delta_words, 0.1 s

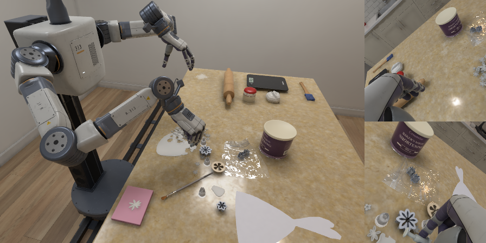R 37 501 554, 1 100 0, 91 -1 -42, 0, tips 15 36 124, 16 56 126, 7 45 63, -10 42 56, -22 42 51. L -22 350 867, 0 100 0, -97 0 23, 96, tips 15 12 123, 21 -106 124, 4 -106 125, -13 -107 122, -28 -104 102. Base. Camera 563, 0 60 80, 100 0 0

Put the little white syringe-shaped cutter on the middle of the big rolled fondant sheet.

R left 47 down 1 away 18 tipaway 0 open 1t502513495i502487495m500500500r500501499l501499501 L right 0 B500500500
